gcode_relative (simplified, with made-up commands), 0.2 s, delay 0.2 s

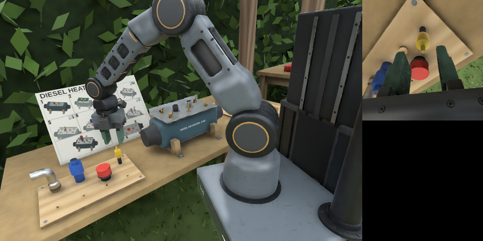R 427 -275 105, -1 0 -100, -97 24 1, 38. Base. Camera 308 394 429, -17 -90 -40, -97 22 -8

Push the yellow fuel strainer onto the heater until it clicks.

G91 G1 X-0.1 Y0.3 Z-19.8
